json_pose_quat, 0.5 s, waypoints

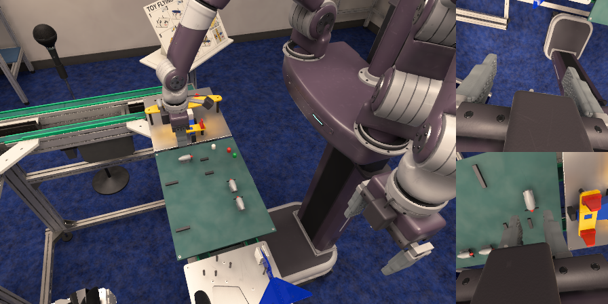R 481 -104 1044, -1 0 -100, -5 -100 0, 32. L 252 400 1234, 0 0 -100, 0 -100 0, 94. Base. Camera 563 522 1685, -23 -62 -75, -95 32 3
{"right": {"position": [0.481, -0.104, 1.044], "rotation": [0.000, 1.000, -0.025, -0.007], "gripper": 0.032}, "left": {"position": [0.252, 0.400, 1.234], "rotation": [0.001, 1.000, 0.000, -0.001], "gripper": 0.094}, "base": [0.000, 0.000, 0.000]}

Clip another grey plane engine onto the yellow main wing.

{"right": {"position": [0.481, -0.098, 0.953], "rotation": [0.002, 1.000, -0.002, -0.003], "gripper": 0.031}, "left": {"position": [0.252, 0.399, 1.234]}}
